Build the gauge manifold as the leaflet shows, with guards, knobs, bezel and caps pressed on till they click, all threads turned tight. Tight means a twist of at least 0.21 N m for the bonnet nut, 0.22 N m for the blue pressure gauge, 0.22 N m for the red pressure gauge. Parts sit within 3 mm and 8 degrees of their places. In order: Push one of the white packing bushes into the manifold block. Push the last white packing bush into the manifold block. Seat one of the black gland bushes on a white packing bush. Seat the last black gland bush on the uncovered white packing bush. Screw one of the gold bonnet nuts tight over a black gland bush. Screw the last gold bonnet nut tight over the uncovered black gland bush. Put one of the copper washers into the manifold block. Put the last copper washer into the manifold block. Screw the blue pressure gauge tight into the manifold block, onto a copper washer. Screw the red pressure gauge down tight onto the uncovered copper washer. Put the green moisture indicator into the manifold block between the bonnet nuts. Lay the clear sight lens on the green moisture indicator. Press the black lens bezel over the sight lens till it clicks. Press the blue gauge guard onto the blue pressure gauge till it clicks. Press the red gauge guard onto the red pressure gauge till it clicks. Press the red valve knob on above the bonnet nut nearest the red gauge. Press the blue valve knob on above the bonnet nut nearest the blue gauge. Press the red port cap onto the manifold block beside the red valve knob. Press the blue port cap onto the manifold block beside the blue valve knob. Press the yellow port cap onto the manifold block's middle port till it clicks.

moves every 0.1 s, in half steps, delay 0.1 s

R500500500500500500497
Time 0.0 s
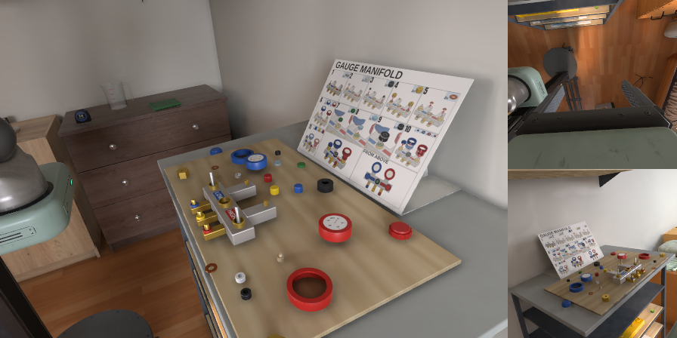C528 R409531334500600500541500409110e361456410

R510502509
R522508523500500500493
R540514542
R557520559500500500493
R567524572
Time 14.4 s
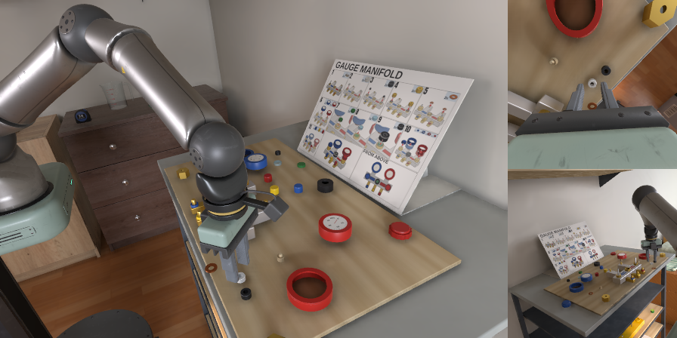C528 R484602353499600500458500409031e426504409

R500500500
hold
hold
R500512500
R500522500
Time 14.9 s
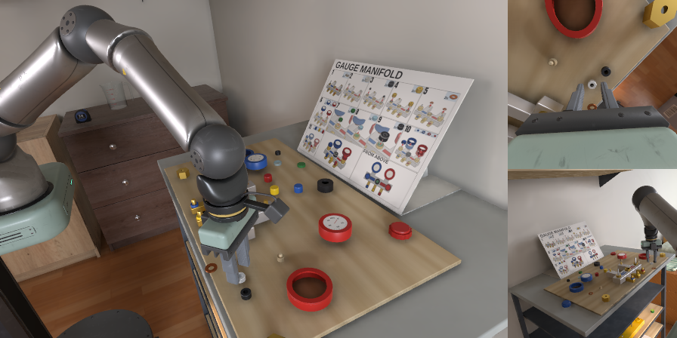C528 R484604353500600500459500409031e426504409

R500518500
R500504500500500498478
hold
R500500500
hold
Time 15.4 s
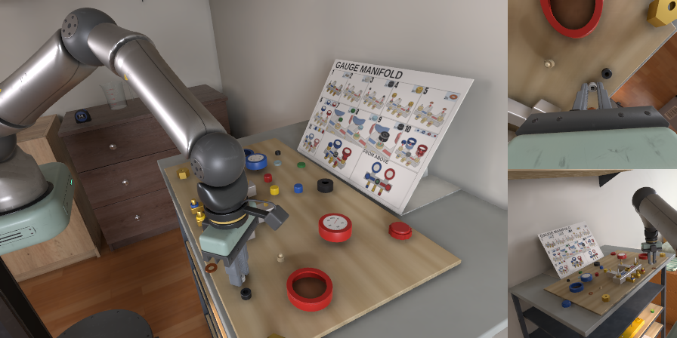C528 R484605353500600500459500409016e426505409

R500498500
R501484504500502500500
R500468512
R500456535500504500500
R500448557500508502500
R496440572500510502500
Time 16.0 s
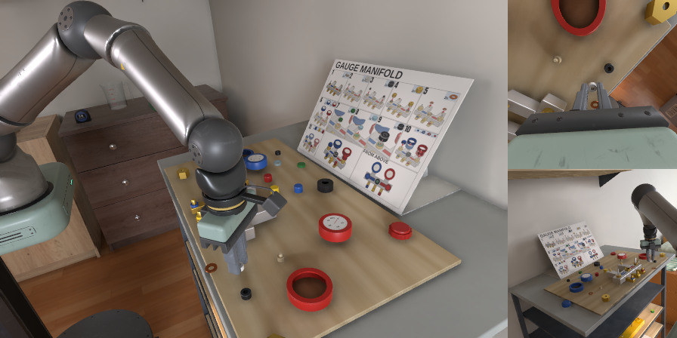C528 R484597358501600500456500410016e423498415

R497442576500508500500e472460560
R497452576500508500500
R498464573500510502500
R498480557500508502500
R501496540500504500500
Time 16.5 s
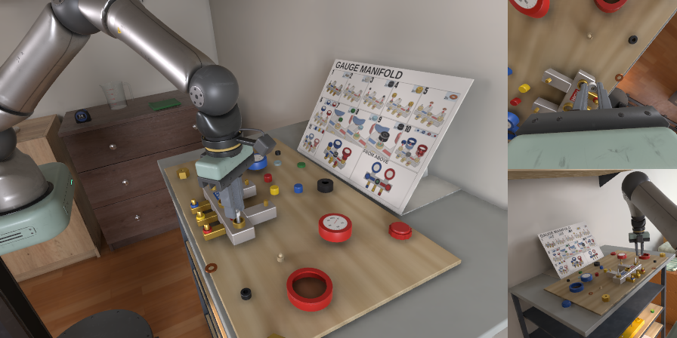C528 R483584380500600500448500415016e416490429

R501502520
hold
R500500500
hold
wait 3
R500504502
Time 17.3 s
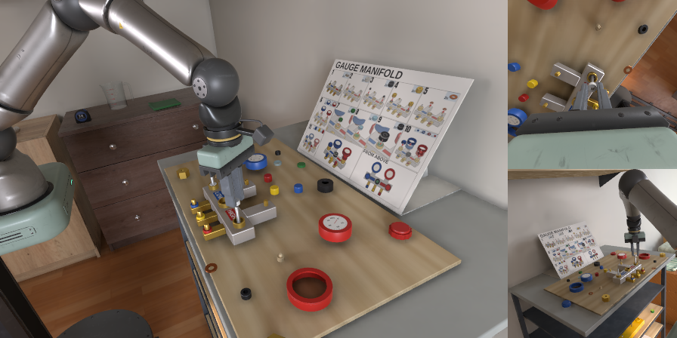C528 R483584382500600500447500415016e415489430

R500510502
R500514500
R500514500500502500500
R500510500
hold
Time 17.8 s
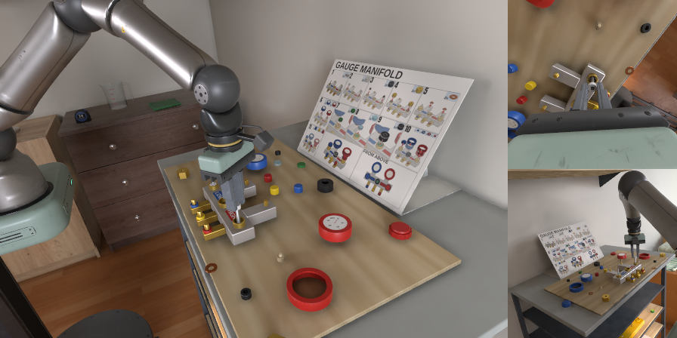C528 R483587383500600500446500416016e416491430

hold
hold
R500514500
R500528500
R500532500
R500528500
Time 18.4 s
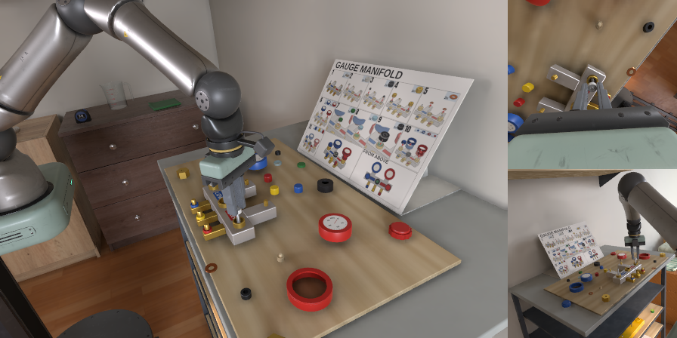C528 R483592383500600500447500415016e418493430

R500520500
R500510500500500500510
R500504500500500500506
R500500500
hold
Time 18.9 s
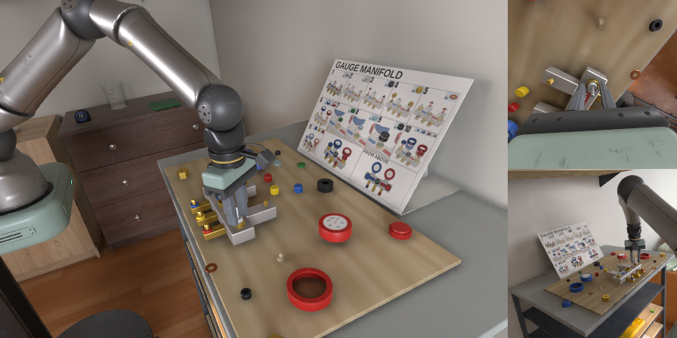C528 R483595382500600500446500416022e419494430

hold
R500490500
R500482500
R500486500
R500496500500500500490
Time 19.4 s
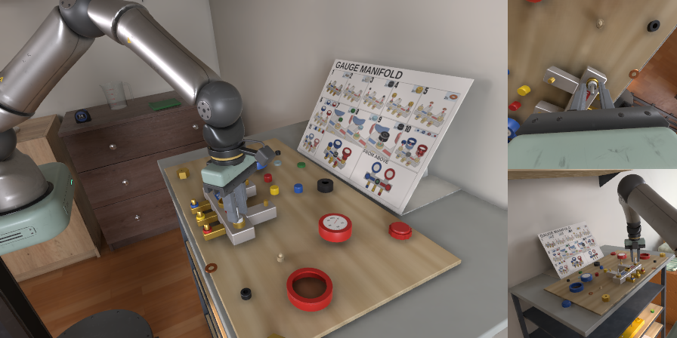C528 R483593383500600500446500416022e418493430

hold
hold
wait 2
R500506500
R500512500
R500518500
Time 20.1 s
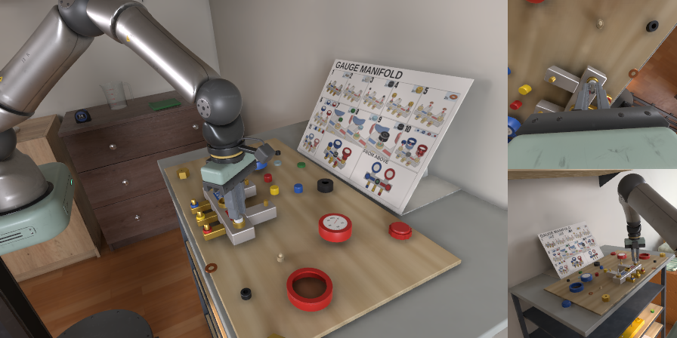C528 R483593382500600500447500416012e418493430

R500522500
R500530500
R498532500
R498526502e509514505
R498526502e509514507
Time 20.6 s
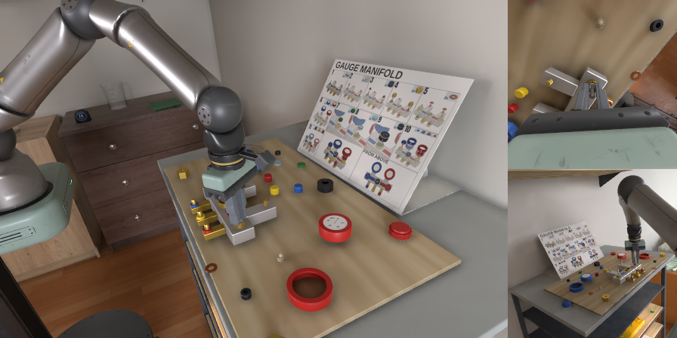C528 R483596382501600500446500416012e419494430

hold
hold
R498510502
R498494502500500500511
R498474502
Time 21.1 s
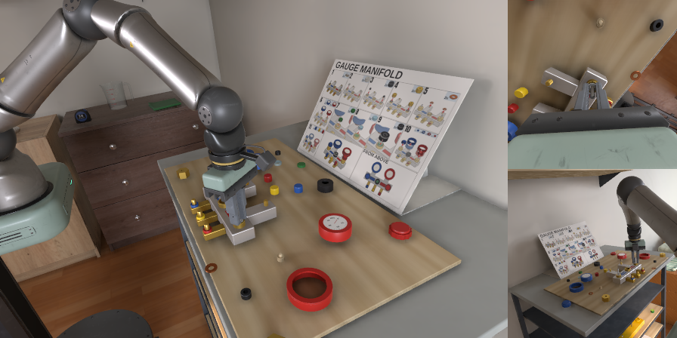C528 R483595383500600500446500416023e419494430

R499454496500500500508
R503442479
R505440461
R506472430
R508512405
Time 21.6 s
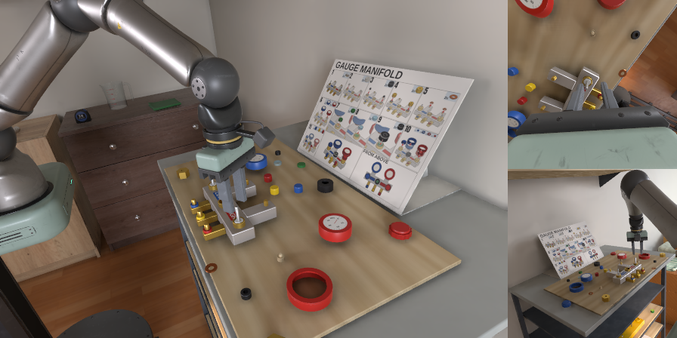C528 R484584371500600500446500416031e417491425

R509540397e536548437
R510552403
R509558411
R507556420
R505548446
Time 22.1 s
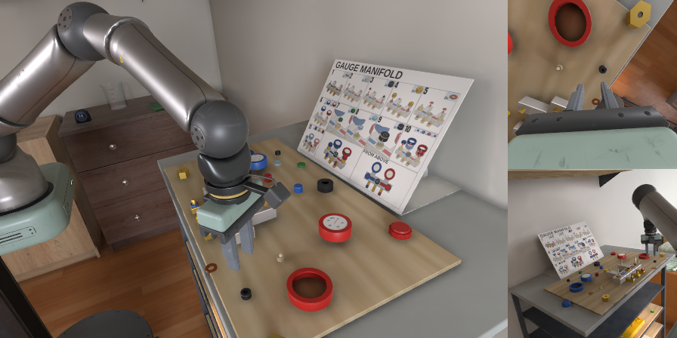C528 R486597348500600500446500416031e426505406

R504538473
R500522490
hold
R500500500
hold
hold
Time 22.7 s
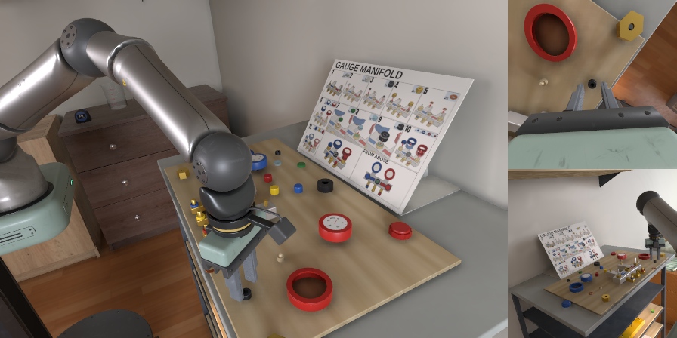C528 R487602344500600500446500416031e428509403

hold
R500514500
R502526500
R502520500
R500504500500500500475
hold
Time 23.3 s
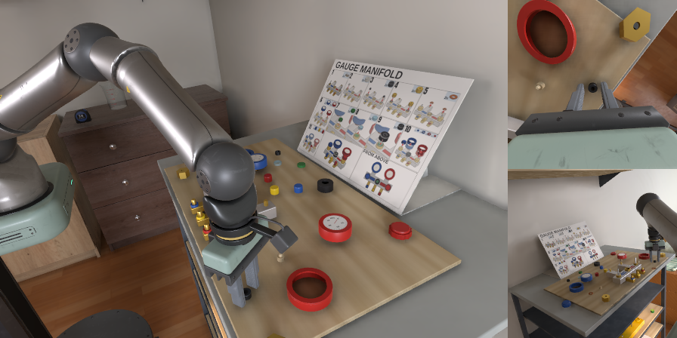C528 R487605344500600500446500416031e428511403

hold
hold
R500498500
R500484510
R498466525
R494450550
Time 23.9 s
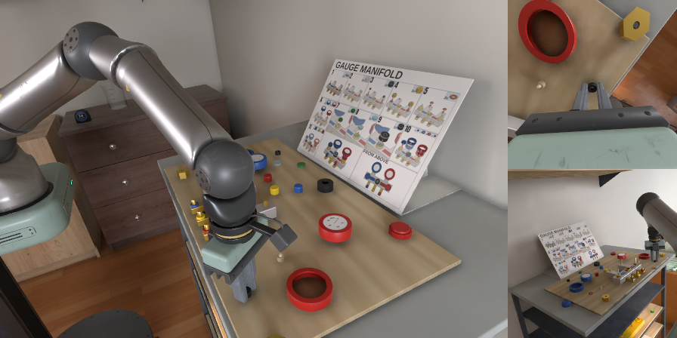C528 R487602346500600500446500416016e427508405

R492444574e480450562
R491444591
R492448599
R490454597
R491464591
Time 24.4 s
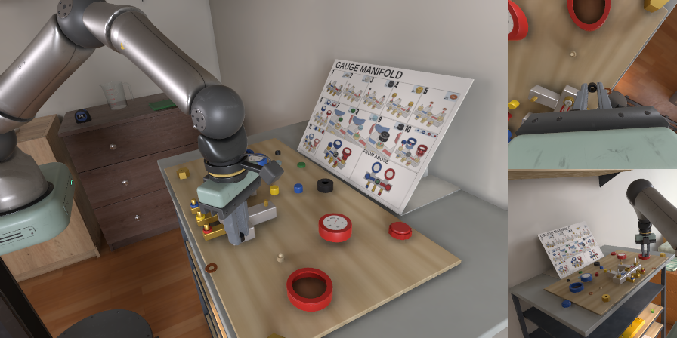C528 R485588368500600500447500416016e419493423

R494480572
R496496549
R498502525
hold
hold
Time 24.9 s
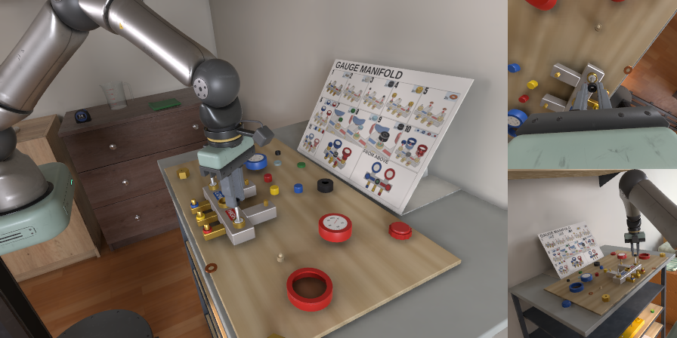C528 R483585382500600500446500416016e415489430

hold
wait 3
R500504500
R500510500
R500514500
R500514500e505508507
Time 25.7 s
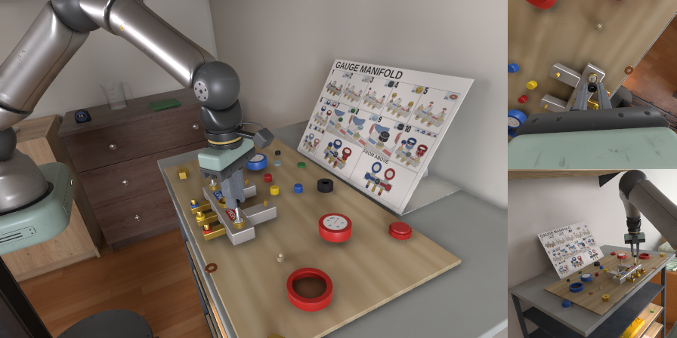C528 R483587382500600500446500416016e416490430

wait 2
R500500500
hold
R500502500
R500514500
R500526500
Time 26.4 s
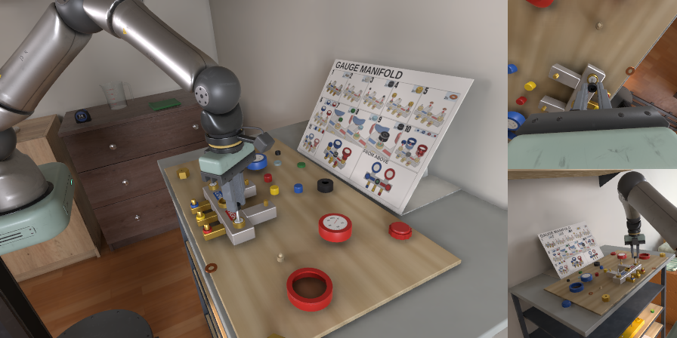C528 R483589382500600500447500416016e417491430

R500530500
R500528500
R500518500
R500510500500500500510
R498504500500500500506
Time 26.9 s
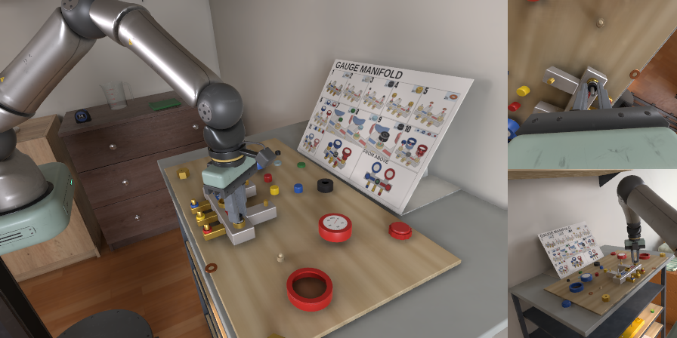C528 R483595382500600500446500416016e419494430

hold
R500498500
R500496500
R500488500
R500480500
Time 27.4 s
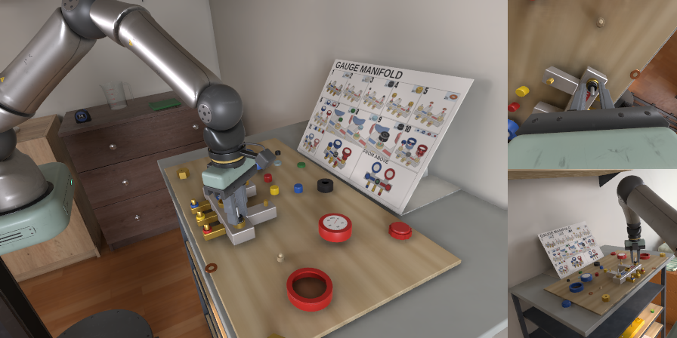C528 R483594383500600500446500416022e419493430

R500484500
R500494500500500500490
hold
hold
hold
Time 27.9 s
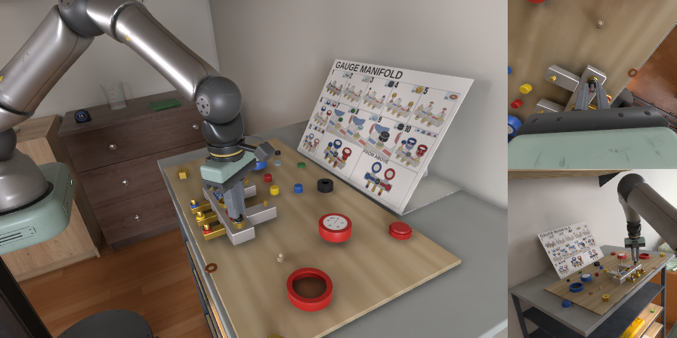C528 R483592383500600500447500415012e418492430

R502502500
R500508500
R500514500
R500518500
R500522500
R500532500
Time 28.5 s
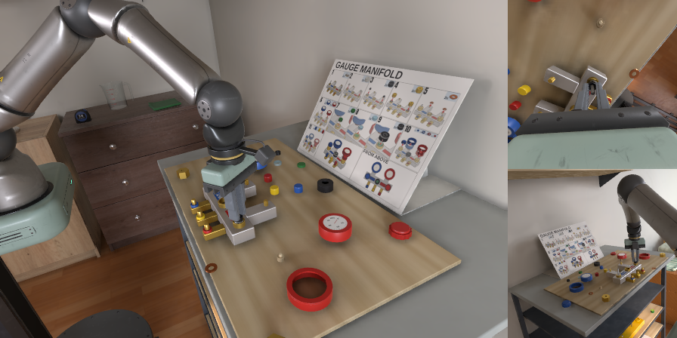C528 R483594383500600500447500415012e419493430

R500538500
R500540500
hold
hold
R500516500
R500494500500500502516
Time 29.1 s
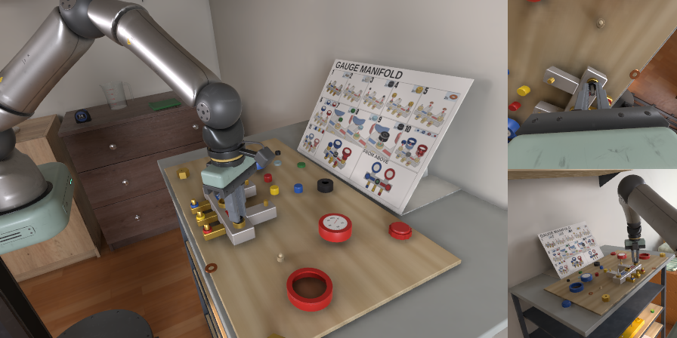C528 R483594383500600500447500416012e419493429

R500472500
R501450504500498498517
R507442529500494498500e479478522
R516444558498492500500
R525468589498488500500
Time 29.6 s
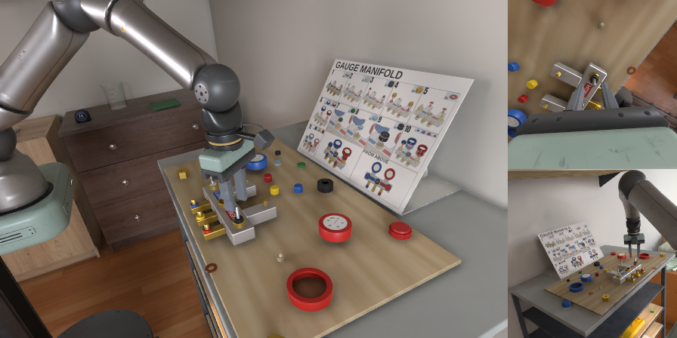C528 R484584387500600500449500414032e414489434

R528496607500484500500
R532514614500482502500
R532516616500484500500
R532516616502484500500
R530514615500482500500
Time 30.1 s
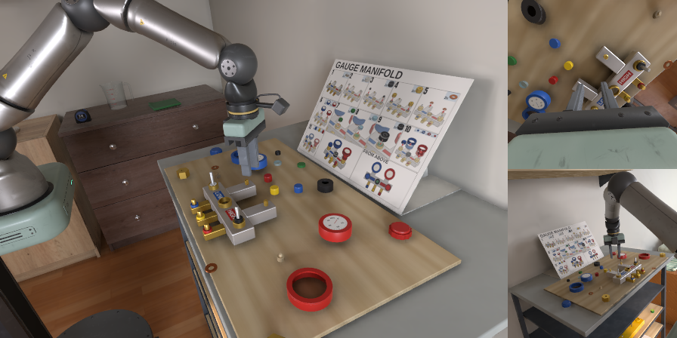C528 R494584420500600500464500407032e413492446

R532516614500484500500
R532516616500484500500e510538545
R532516614500482500500e511544543
R532516614502482500500e512546534
R532516614502484500500
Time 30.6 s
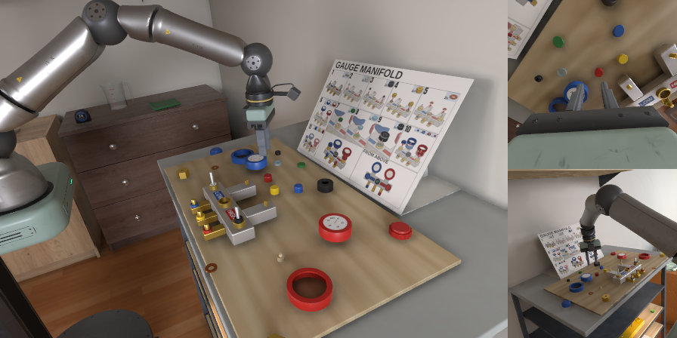C528 R502588453500600500480500402032e416503457

R531520612500484500500
R528536605500484500500
R523550587502488498500
R515552554502492498500
R508544525
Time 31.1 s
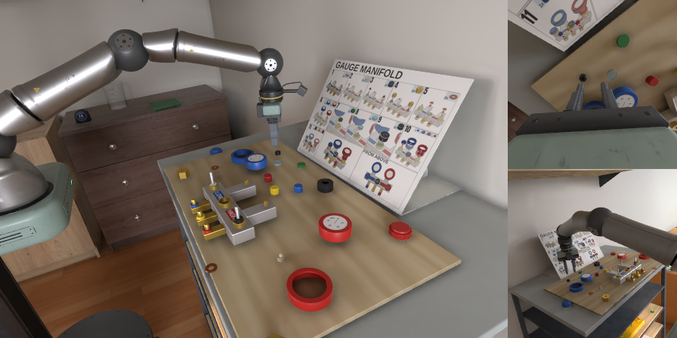C528 R509598478500600499492499400032e422521463

R503526508
R500510502
hold
hold
hold
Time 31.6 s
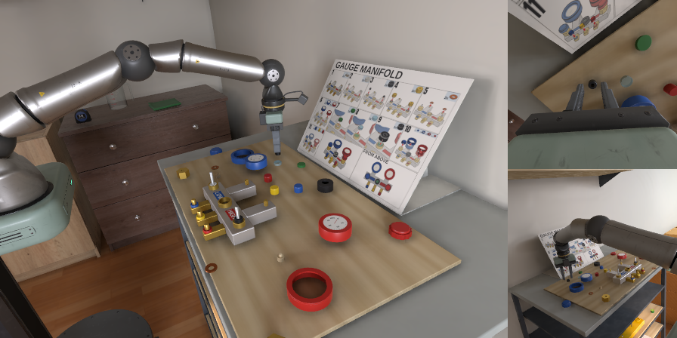C528 R509602479500600500493500400032e422523463

R500512500
R500524500
R498520500
R500506500500500500475
hold
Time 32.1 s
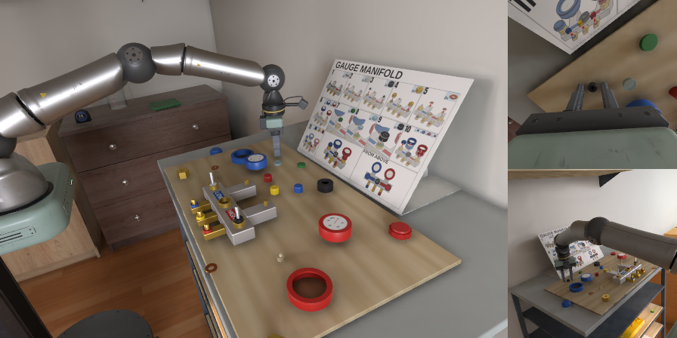C528 R509605479500600500493500400017e423525463

hold
R500500498
R497496496
R492482489
R482466477
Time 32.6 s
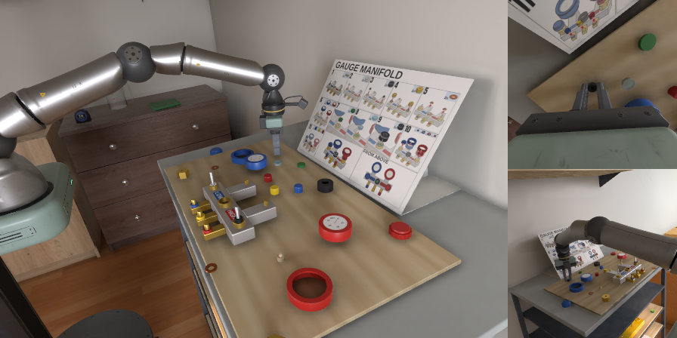C528 R508603477500600500493500400016e422522463

R464452453
R446448432e455406500
R435456418e450408494
R430470411
R427474407
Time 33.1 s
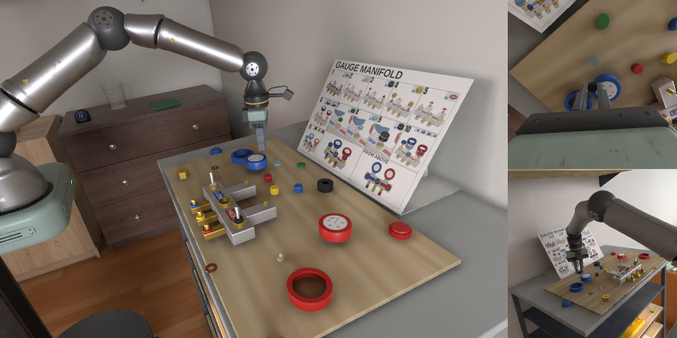C528 R494592459501600500493500400016e410498461

R427474407
R427476407
R427478407
R430480411e462450466
R435484416e466458469
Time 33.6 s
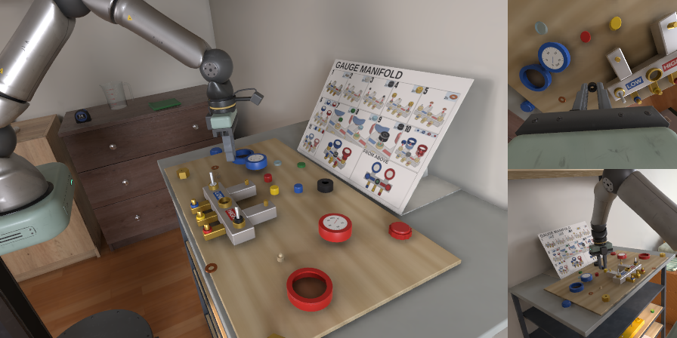C528 R472585431501600500493500400016e398480451

R450490435
R466496455
R482502477
hold
hold
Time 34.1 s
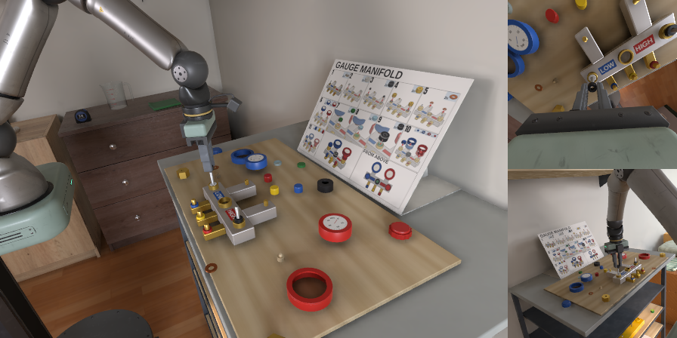C528 R465585423500600500493500400016e394475446

hold
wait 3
R500504500
R500508500
R500512500
R500514500
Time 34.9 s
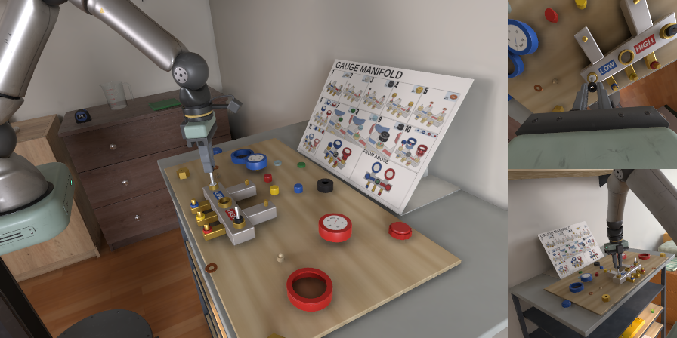C528 R465586423500600500493500400016e395475447

hold
hold
R500500500
hold
R500504500
R500514500
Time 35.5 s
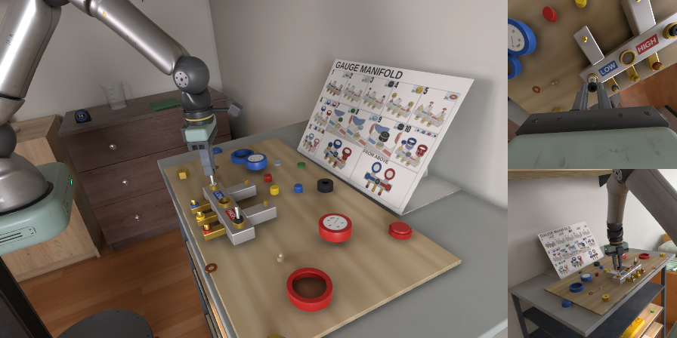C528 R465588423500600500493500400016e396476447

R500526500
R500530500
R500526500
R500518500
R500510500500500500510
